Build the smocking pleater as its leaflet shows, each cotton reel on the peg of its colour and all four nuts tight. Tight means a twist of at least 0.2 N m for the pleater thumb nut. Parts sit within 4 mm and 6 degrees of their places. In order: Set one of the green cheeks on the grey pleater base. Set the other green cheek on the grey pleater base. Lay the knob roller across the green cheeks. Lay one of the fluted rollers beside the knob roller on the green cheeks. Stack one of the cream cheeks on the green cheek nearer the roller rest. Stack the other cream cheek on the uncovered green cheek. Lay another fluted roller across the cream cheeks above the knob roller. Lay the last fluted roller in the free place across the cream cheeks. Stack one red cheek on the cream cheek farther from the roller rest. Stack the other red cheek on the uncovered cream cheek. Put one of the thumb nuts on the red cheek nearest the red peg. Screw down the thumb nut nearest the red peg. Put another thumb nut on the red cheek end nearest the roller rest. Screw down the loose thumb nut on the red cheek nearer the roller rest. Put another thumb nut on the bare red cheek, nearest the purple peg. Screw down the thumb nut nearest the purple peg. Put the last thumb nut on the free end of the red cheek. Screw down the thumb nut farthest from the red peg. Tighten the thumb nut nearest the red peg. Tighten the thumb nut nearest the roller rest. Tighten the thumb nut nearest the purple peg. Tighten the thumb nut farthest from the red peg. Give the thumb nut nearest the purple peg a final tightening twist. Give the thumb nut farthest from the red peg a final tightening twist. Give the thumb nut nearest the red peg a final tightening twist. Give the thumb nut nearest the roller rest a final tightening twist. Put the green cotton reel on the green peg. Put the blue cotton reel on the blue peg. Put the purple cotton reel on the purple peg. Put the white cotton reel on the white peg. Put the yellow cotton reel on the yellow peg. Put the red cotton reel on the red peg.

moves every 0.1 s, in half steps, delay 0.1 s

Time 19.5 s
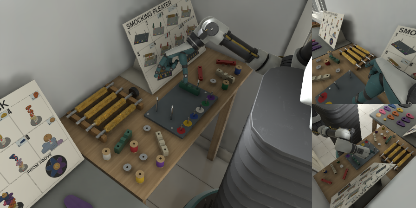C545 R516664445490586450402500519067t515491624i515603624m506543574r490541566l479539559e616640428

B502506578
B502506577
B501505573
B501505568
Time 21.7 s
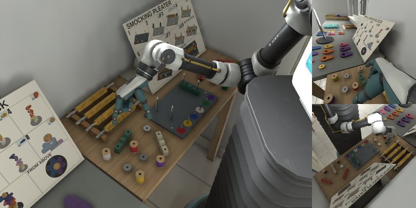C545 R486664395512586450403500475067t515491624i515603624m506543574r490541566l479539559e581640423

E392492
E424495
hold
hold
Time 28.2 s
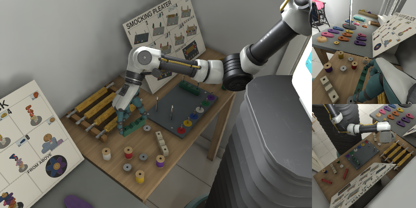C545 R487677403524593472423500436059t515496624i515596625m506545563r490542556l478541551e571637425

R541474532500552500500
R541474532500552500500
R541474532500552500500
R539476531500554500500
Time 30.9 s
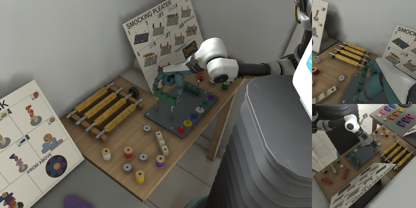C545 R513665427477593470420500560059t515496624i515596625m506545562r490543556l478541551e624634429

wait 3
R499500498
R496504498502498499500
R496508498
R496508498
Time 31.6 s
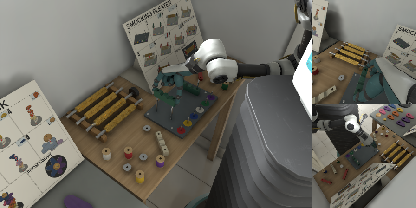C545 R513666427478593471420500560059t515496624i515596625m506545562r490543556l478541551e624634429

R499508498
R499508498
R499508498
R499508498
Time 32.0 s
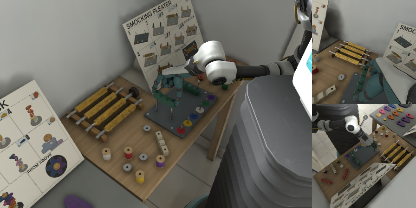C545 R513668427478593471420500559059t515496624i515595625m506545562r490543556l478541551e624635428

R499508498
R499508498
R499508498
R499508498
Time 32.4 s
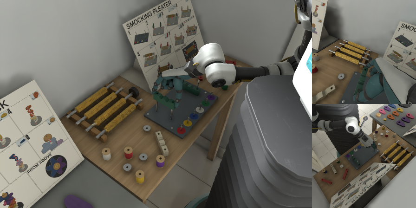C545 R513670427478593471420499559059t515496624i515595625m506545562r490543556l478541551e624635427

R500510497500500500500
R499498498
hold
hold
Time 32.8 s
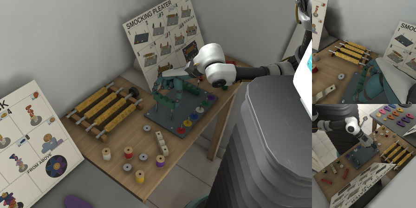C545 R513670427478593470420499559059t515496624i515595625m506545562r490543556l478541551e624635427

hold
hold
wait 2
R500498497
R502498496
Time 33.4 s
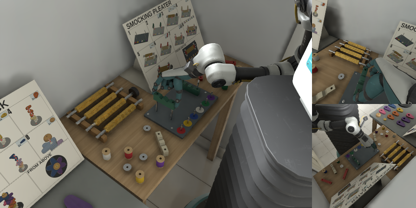C545 R513670427477593470420499559059t515496624i515595625m506545562r490543556l478541551e624635427

R502498499
R499498498
hold
R496498498
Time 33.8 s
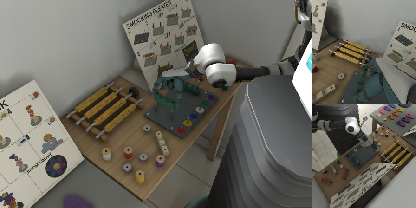C545 R513670427477593470420499559059t515496624i515595625m506545562r490543556l478541551e625635427

R498498497
R499500496
hold
R499502498
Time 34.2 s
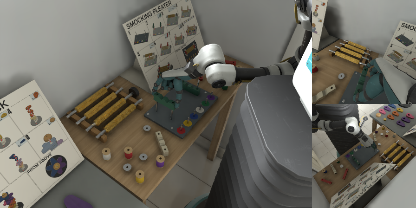C545 R513671427477593470420499559059t515496624i515595625m506545562r490543556l478541551e624635427

R499506498
R499510498
R499510498
R499510498
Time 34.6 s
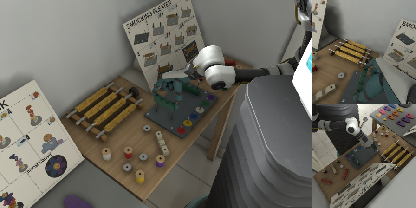C545 R513673427477593470420499559059t515496624i515595625m506545562r490543556l478541551e624635426

R499510498
R499510498
R499510498
R499510498
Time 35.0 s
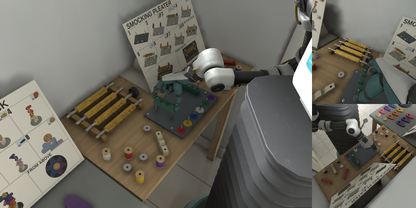C545 R513675427477593470420499559059t515496624i515595625m506545562r490543556l478541551e625635425

R499510498t500523501i502479501
R499510498
R499510498
R499510498
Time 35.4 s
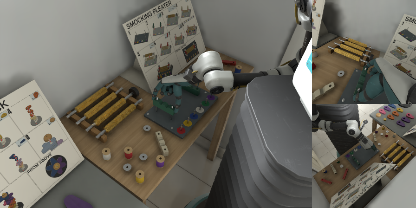C545 R513678427477593470420499559059t515496624i516595625m506545562r490543556l478541551e625636424

R499508498
R499508498
R499510498
R499510498
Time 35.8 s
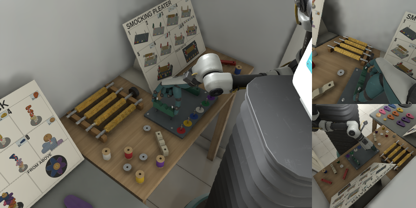C545 R513680427477593470420499559059t515496624i516596625m506545562r490543556l478541551e625636423

R499510498
R499510498
R499510498t501523502i500479501
R499510498
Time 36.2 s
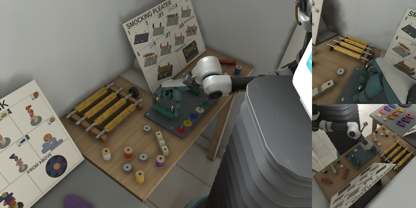C545 R513683427477593470420499559059t515496624i516596625m506545562r490543556l478541551e625636423

R499510498
R499508498
R499508498
R499510498
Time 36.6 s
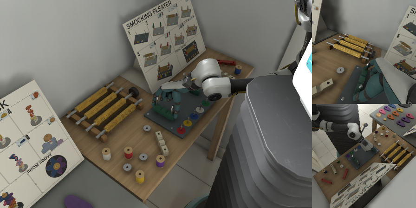C545 R513685427477593470420499559059t515496625i515596625m506545562r490543556l478541551e624636422

R499510498
R499508498
R500506497500500500500
hold
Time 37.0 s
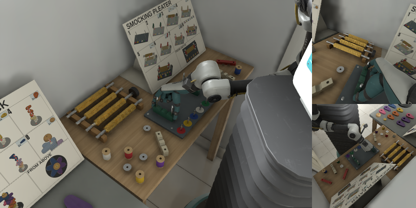C545 R513686427477593470420499559059t516496625i515595625m506545562r490543556l478541551e624637421

R499506498500500500500
hold
hold
R499498498
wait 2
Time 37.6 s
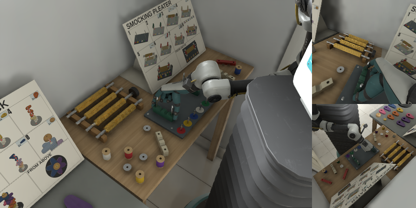C545 R513686427477593470419499559059t516496625i515595625m506545562r490543556l478541551e624636422

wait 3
Rt500515501i501486501
Rt500504501i500497501
Rt500498500i500501500
Rt500497500i500503500
Rt500495499i500507499m500500501r500499501l500500501
Rt500495499i500507499m500499505r500498504l500499504
Rt499497499i500504499m500498507r500499503l500499503
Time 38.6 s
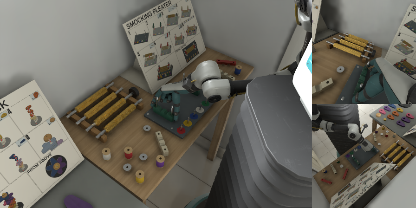C545 R513686427477593470419499559068t516491624i515603625m506545563r490543556l478541551e624636421

Rm500498508r500498506l501498505
Rt499501500m500500506r500499504l501500503
Rm500500504r500500504l500500503
Ri500501500r500500502l500500502
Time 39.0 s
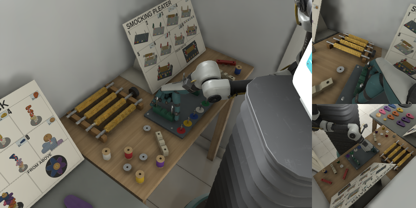C545 R513686427477593470419499559069t515489623i515603624m506543572r490541562l478540557e624637421

Rm500500502r500500502
Rr500500502
Rr500500502l501500501
Rr500499501
hold
hold
hold
Rl500499501
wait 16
R500478497
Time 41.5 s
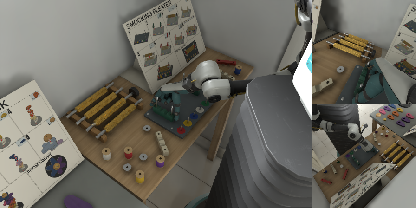C545 R513686427477593470419499559069t515490623i515604624m506543575r490540566l479539560e624637421

R500458497
R499438498
R496428498
R492418499502500499500
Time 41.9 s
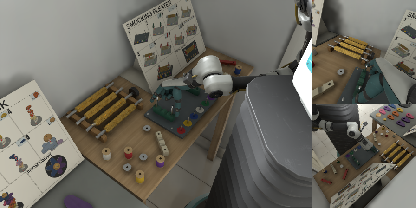C545 R513680427477593470420499559069t515490623i515604624m506543575r490540566l479539560e625636423

R480416497503500498500
R449422495508500494500
R415434492513500491500
R387458490515500487500
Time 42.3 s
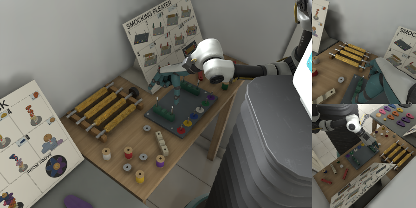C545 R509664427478594473420499559069t515490623i515604624m506543575r490540566l479539560e618637426

R379482489517500485500
R384512490517500485500
R400536491516500488500
R434550494511500492500
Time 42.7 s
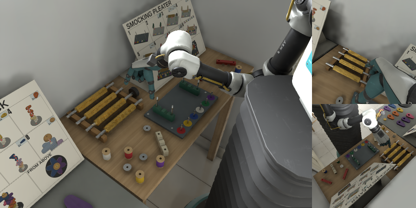C545 R487660426487598483420500559069t515490623i515604624m506543575r490540566l479539560e588643412

R468550496
R492540499503500500500
R500524500
R502510499
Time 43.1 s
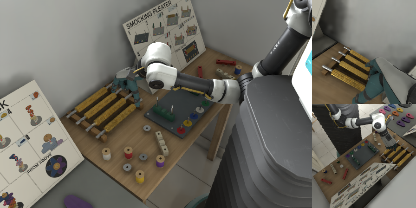C545 R478670425491599487419500559069t515490623i515604624m506543575r490540566l479539560e579642407

hold
hold
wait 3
R504496499
hold
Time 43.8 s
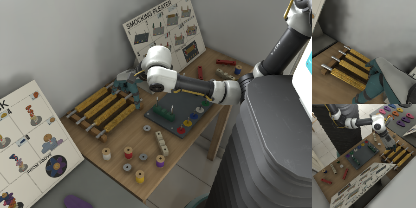C545 R478672425491599488419500559069t515490623i515604624m506543575r490540566l479539560e580642407

hold
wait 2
Rm500500501
Rt500499500i503500500m499501513
Ri506501500m499512534
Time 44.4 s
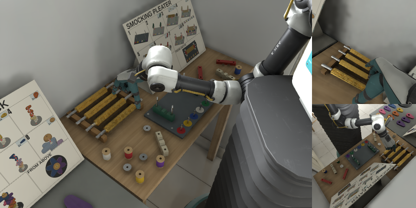C545 R478672425491599488419500559069t515490623i515604624m506543576r490540566l479539560e580642407

Rt500499500i507502500m499542546
Rt500499500i506502500m501555535
Rm501548515
Rm501526502
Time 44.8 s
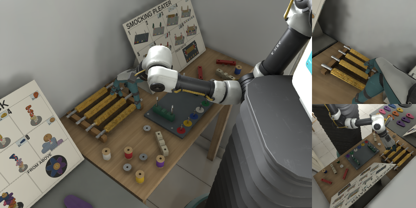C545 R478672425491599488419500559094t515488623i523606624m505589625r490540566l479539560e580642407

Rm501511499
hold
R497498500t500510501i500495501m500494500
R489500505505500496500t500516501i500488501m500488500
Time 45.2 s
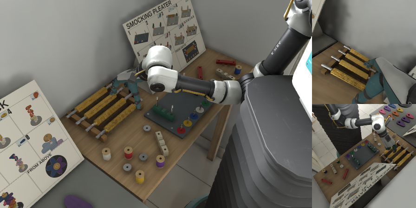C545 R478672425491599488419500559096t515488623i524606624m507606625r490540566l479539560e580642407

R477502512508500494500t500515501i500486501m500488500
R462508520513500491500t500512500i500488500m500488500
R457512526516500488500t500513500i500489500m500488500
R462514523515500489500t500514500i500489500m500488500
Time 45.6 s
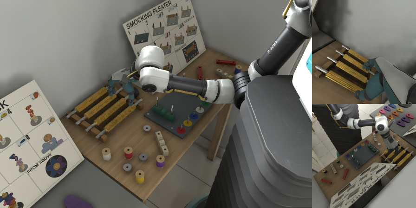C545 R473673429496600494419500559068t515507624i524589626m506590625r490540566l479539560e575641407

R472514516510500493500t500513500i500488500m500488500
R486512508505500496500t500510500i500488500m500488500
R497508502t500507500i500489500m500488500
R502504499t500503499i499497499m500498499l500501499
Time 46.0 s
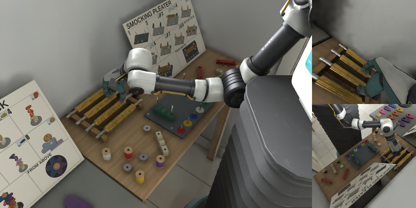C545 R468676432501600500419501559037t515522624i524574626m506574625r490540566l479539560e567639407

Rt500502500i500496500m500496500l500501500
Rt500504499i500496499m500497499
Rt501511498i499492499m500493499r500500498l500500498
Rt500502500i500499500m500499500r499500500l500499500
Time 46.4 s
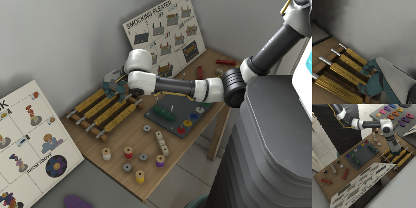C545 R468677432500600500419500559027t515526624i524568625m506569625r490540566l479540560e567639407

Rt500497501i500502501r500500501
Rm500502501
hold
hold
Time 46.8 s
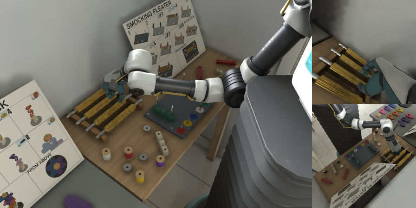C545 R468677432500600500419500559028t515526624i524569626m506569625r490540566l478539559e567639407

R502510499t500499500
R502526499
R502544499
R500548500
R502540499
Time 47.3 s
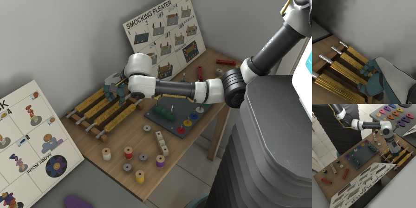C545 R468682432500600500419500559029t515525624i524569626m506569625r490540566l478539560e567639407

R502526499
hold
Rm500503501
Rm500504501
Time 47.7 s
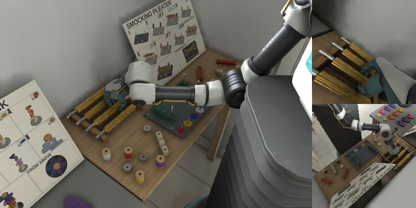C545 R468688432500600500419500559027t515525624i524569626m506566624r490540566l478539560e568639407

Rt500505500i500494500m500502501
R500500500
Rt500505500i500494500
Rt500502500i500499500
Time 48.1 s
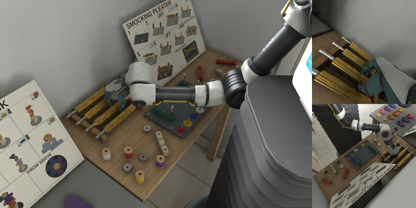C545 R468688432500600500419500559022t515528624i524565626m506565625r490540566l478539560e568639407

Rt501508498i499495498m500498499r500500499l501501499
Rt501516495i499491497m500494498r500500497l501501498
Rt502522492i498488496m500491497l501500497
Rr500500497l501500497
Rt502521493i498487496m499491497r500500497
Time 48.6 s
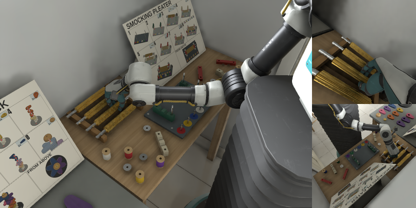C545 R468689432500600500419500559018t515531624i523563625m507564624r490540563l479539557e568639407

Rr500500497l500500498
Rr500500497l500500498
hold
R500490497m500492497r500500497l500501498
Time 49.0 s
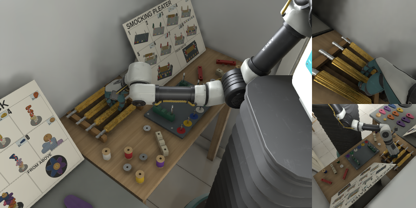C545 R468689432500600500419500559018t515531624i523563625m506563624r491540560l479539554e567639407

R502476499
R512456499
R529432499502500503500r499501499l500501498
R554416500501502504500
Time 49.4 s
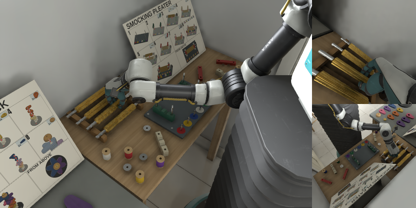C545 R469684433500600500419501559018t515531624i523563626m506564625r491540558l479540553e568639407

R576410507501502504500
R589416514501500504500r500502499l500501499
R596424524500498507500
R599434532500498507500
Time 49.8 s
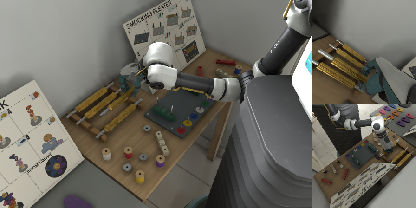C545 R484669435497600500420497560018t515531624i523563626m506564625r490541557l478542551e580642410

R605444535502498506500
R609460535503498508500
R611476534506498508500
R611496534509500509500
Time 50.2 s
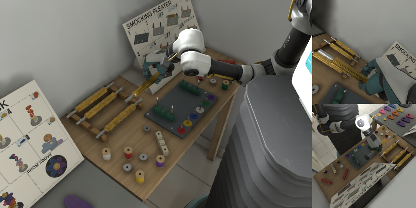C545 R505660442491600502419492559018t515531624i523563626m506564625r490542556l478542551e602641425

R609516535510502507500
R595538532510502507500
R575558529510500507500
R548566522509500506500
